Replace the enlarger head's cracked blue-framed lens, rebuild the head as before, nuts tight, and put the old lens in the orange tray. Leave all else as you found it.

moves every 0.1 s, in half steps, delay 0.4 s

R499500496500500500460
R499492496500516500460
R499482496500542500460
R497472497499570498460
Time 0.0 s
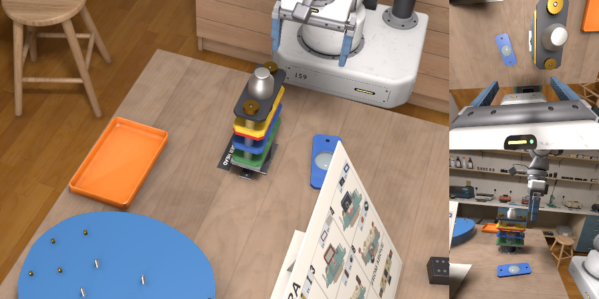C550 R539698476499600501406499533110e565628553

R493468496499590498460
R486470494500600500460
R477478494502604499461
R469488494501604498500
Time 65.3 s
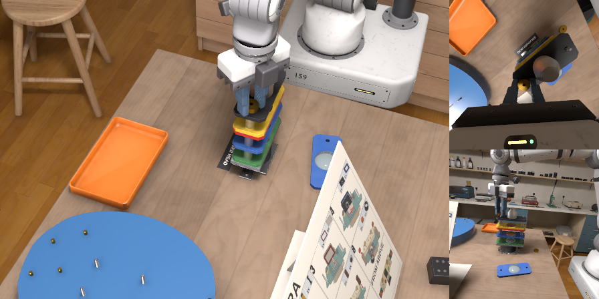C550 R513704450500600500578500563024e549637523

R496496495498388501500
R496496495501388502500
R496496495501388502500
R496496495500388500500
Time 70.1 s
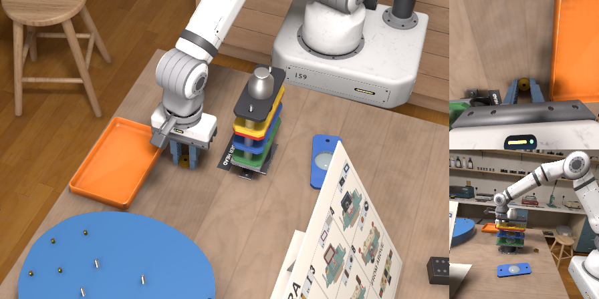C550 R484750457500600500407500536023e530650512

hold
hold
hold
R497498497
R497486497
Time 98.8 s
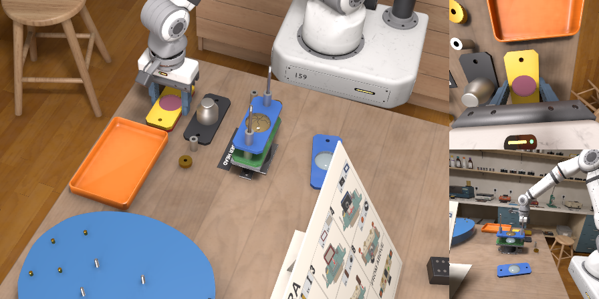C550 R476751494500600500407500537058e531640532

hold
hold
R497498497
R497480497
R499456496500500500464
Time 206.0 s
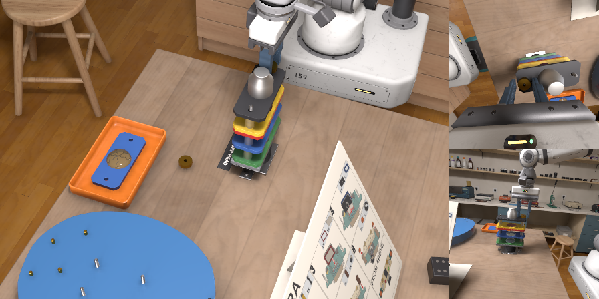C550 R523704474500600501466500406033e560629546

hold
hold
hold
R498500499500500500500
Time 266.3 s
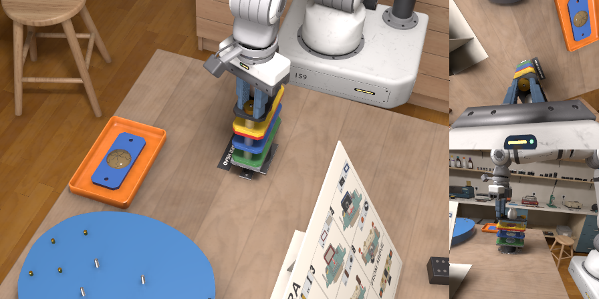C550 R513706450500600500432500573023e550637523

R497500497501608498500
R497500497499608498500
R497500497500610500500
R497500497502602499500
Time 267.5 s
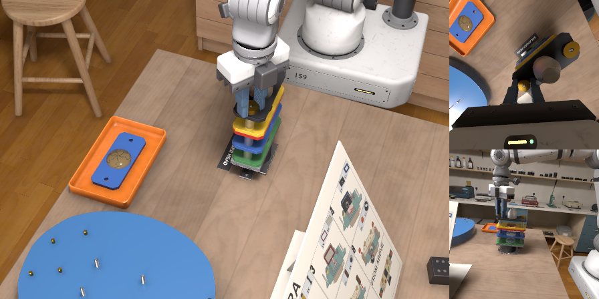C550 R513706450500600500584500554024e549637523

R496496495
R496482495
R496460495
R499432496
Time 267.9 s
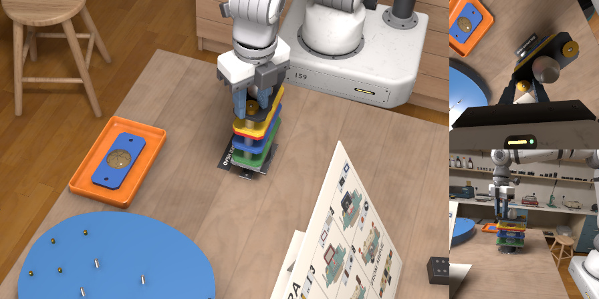C550 R513706450500600500585500553036e550637523

R501412502500500500540
R511414524500500500540
R522430550500500500540
R534450569500500500540
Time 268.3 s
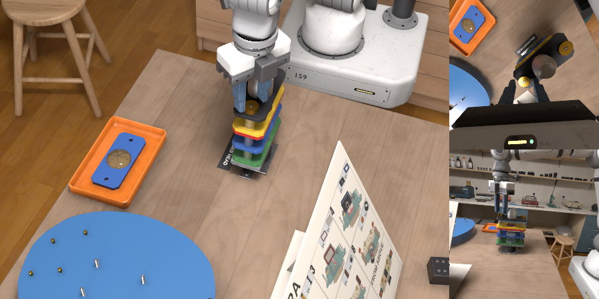C550 R513700450500600500585500552036e550637524

R538466574502500499540
R530480560502500499540
R517488539502500499540
R506494515
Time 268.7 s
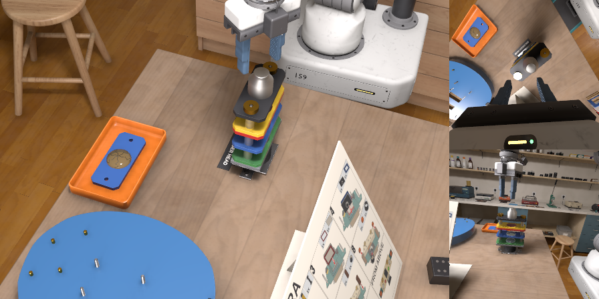C550 R517683458500600499585501552057e553634530

hold
hold
hold
hold
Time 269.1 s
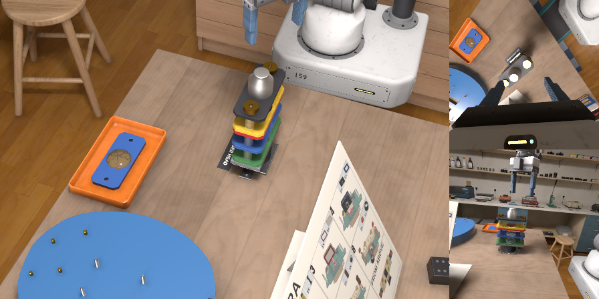C550 R523679470500600500585500552089e559630543

hold
hold
hold
hold
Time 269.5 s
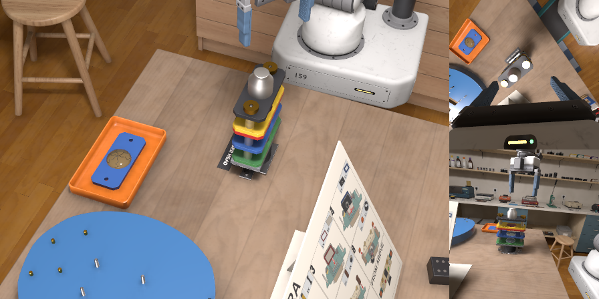C550 R523679470500600500585500552110e559630544

hold
hold
hold
hold
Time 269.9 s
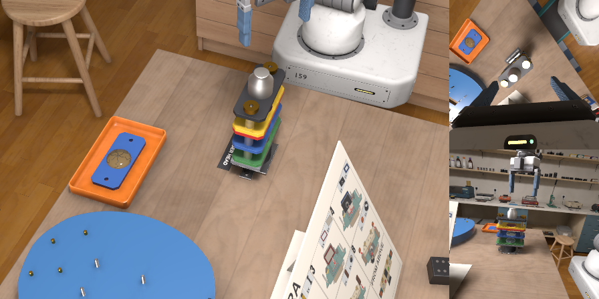C550 R523679470500600500585500552110e559630543

hold
hold
hold
hold
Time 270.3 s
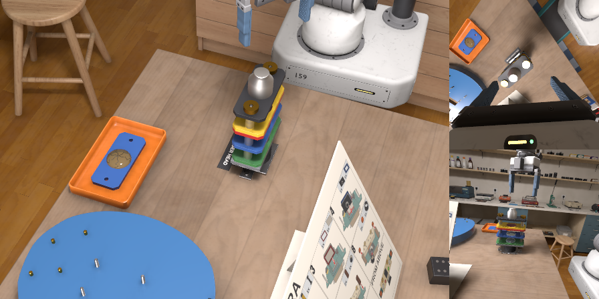C550 R523679470500600500585500552110e559630543

done
